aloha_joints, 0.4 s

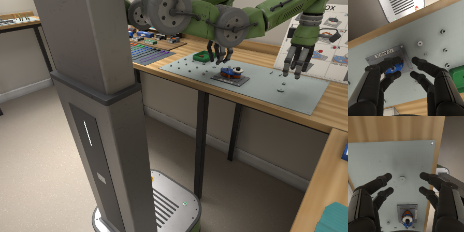R joints 31 -27 87 51 121 146 -89, 411 -398 950, 0 0 -100, -100 2 0, 59, tips 18 -38 146, 18 38 146, -18 38 146, -18 -38 147. L joints -42 -10 75 43 52 -137 -19, 409 -100 928, 1 0 -100, 39 92 0, 21, tips 18 19 146, 18 -18 146, -18 -18 147, -18 18 147. Torso joints 736. Base. Camera -403 -536 1246, 63 54 -55, 64 -77 -2
[-0.738, -0.177, 1.313, 0.752, 0.904, -2.396, -0.326, 0.17, 0.018, 0.019, 0.146, 0.018, -0.018, 0.146, -0.018, -0.018, 0.147, -0.018, 0.018, 0.147, 0.546, -0.468, 1.525, 0.898, 2.120, 2.552, -1.552, 0.47, 0.018, -0.038, 0.146, 0.018, 0.038, 0.146, -0.018, 0.038, 0.146, -0.018, -0.038, 0.147, 0.736, 0.000, 0.000, 0.000]

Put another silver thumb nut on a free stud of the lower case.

[-0.697, -0.519, 1.419, 0.982, 0.906, -2.403, -0.409, 0.18, 0.018, 0.019, 0.146, 0.018, -0.019, 0.146, -0.018, -0.020, 0.147, -0.018, 0.020, 0.147, 0.546, -0.463, 1.520, 0.897, 2.122, 2.549, -1.550, 0.47, 0.018, -0.037, 0.147, 0.018, 0.037, 0.146, -0.018, 0.039, 0.146, -0.018, -0.039, 0.147, 0.736, 0.000, 0.000, 0.000]
